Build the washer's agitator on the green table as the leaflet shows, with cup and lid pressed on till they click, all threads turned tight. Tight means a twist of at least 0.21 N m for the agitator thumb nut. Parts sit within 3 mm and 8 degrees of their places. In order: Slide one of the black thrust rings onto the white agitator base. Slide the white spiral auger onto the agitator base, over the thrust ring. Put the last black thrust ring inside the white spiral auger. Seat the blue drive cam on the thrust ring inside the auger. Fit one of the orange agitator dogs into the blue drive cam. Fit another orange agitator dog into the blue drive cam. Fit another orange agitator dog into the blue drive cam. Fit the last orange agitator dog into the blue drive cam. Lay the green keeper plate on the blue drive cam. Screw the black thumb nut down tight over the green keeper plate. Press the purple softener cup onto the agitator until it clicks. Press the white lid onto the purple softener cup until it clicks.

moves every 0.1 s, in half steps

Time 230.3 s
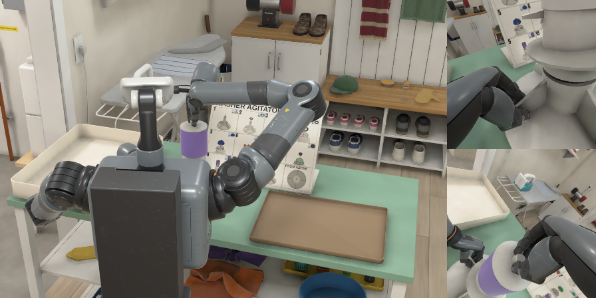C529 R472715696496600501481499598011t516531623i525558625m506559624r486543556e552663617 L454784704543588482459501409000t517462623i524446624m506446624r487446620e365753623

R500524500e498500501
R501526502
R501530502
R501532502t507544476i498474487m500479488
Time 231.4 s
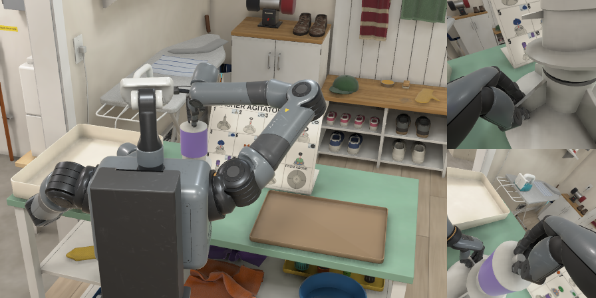C529 R472715696496600501481499598011t515531623i524558625m506559624r486543556e552662616 L454785704543588482459501409000t517462623i524446624m506446624r487446620e365753623

R501500502
R500496500
R500492500t507542478i498476488m500480489
Rt506536484i498479491m500483491
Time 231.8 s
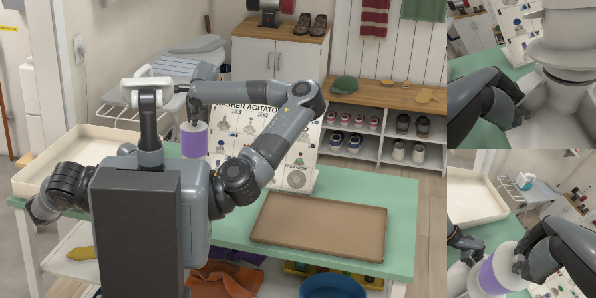C529 R472715696496600500481499598011t515531623i524558625m506560624r486543556e552662616 L454785704543588481459501409000t517462623i524446624m506446624r487446620e365753623

Rt507537483
Rt508541479i498476489m500481489
Rt509544476i498474487m500479488
Rt506535485i498480491m500484491 Lt504471486i498521489m500509495r500503499
Rt502513497i499493498m500494498 L500502500t501489496i500507497m500503498r500501500
R500498500t500499500i500501500m500501500 Lt500501500i500499500m500499500r500499500
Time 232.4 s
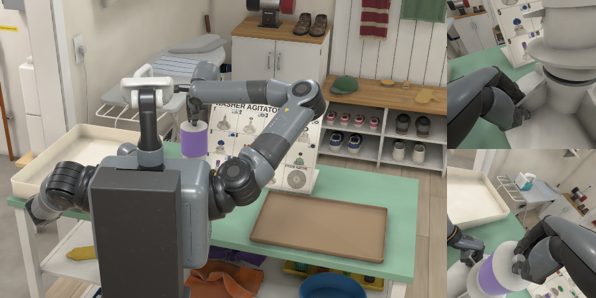C529 R472715696496600500481499598012t515530624i525559625m506560624r486543556e552662616 L454784705543588481459501409000t517463623i524446624m506446624r487446620e365753623

R500500500t500499500i500502500 L500500500t500501500i500499500m500499500r500498500
R500502500t500499500i500502500m500502500 Lt500501500i500498500m500498500r500498500
Rt500499499i500502499m500502499 L500498500t500501500i500498500m500498500r500497500
R500498500t501496499i501506499m500506499r500499502 L498494499t500505500i501494500m500494500r499494500
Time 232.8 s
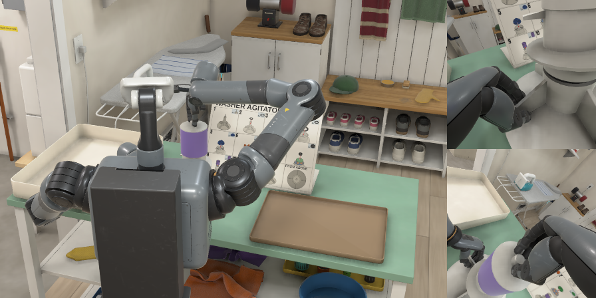C529 R472715696496600500481499598018t515527624i525562625m506562625r486543556e552662616 L454784705543588481459501409005t517465623i524443624m506443624r487444620e365753623

R500476500t501493499i501509499m500508500r500499505 L493482502t500511500i501488500m500489500r499489500
R499450498t502495500m500506500r500499505 L486468507t500511500i501488500m500488500r499489501
R498424491t501499500i500504500r500499505e492474485 L474450512t500507500r499492501
R498410483r500499505e491470481 L462436517
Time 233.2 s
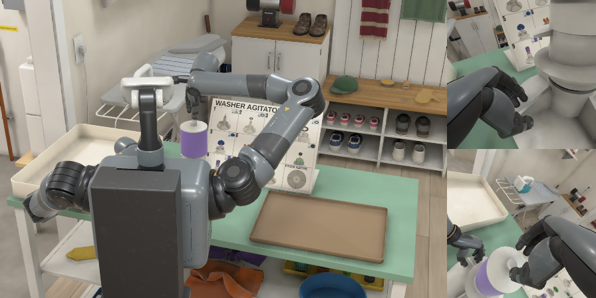C529 R472705696496600500481499598031t516522623i526570624m506570624r487542562e551659615 L451778706543588481459501409028t517476623i526431624m506431624r486432621e362750624

R494408459t500502500r500499504e499472473 L451428522r500498500
R491420435i500499500r500499503e505474466 L444428524
R488444414e513480460 L439430525
R486470405e517486459 L442438524
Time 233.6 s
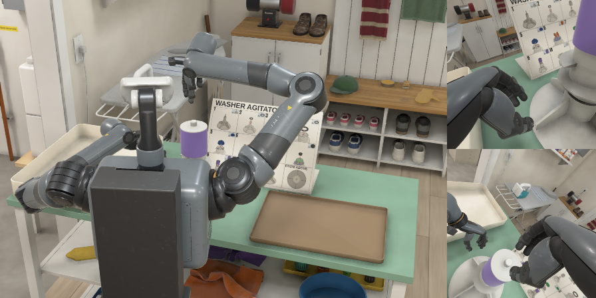C529 R470689683496600500481499598029t516523623i526570625m506570624r487540566e552654607 L440763711543588481459501409030t517477623i526430624m506430624r485430621e357743626

R488488414e518490463 L451448522
R491496433e514494473 L462464517
R495500464 L479480509
hold
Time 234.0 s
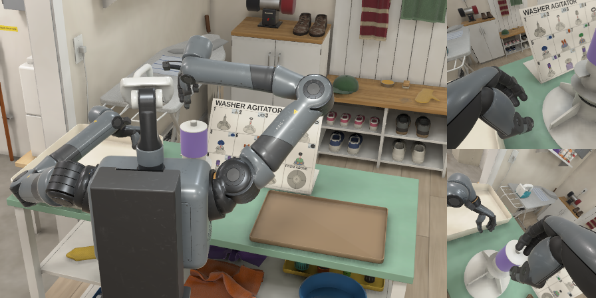C529 R468687669496600501481499598029t516524623i526569624m506570624r487540566e555653601 L431754714543588481459501409030t517477623i526430624m506430624r485430621e355738628

hold
hold
hold
L500500500
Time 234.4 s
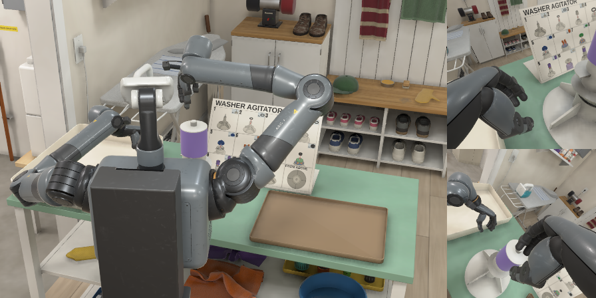C529 R468687669496600500481499598029t516524623i526569624m506570624r487540566e555653601 L431755715543588481459501409030t517477623i526430624m506430624r485430621e355738628

hold
hold
hold
hold
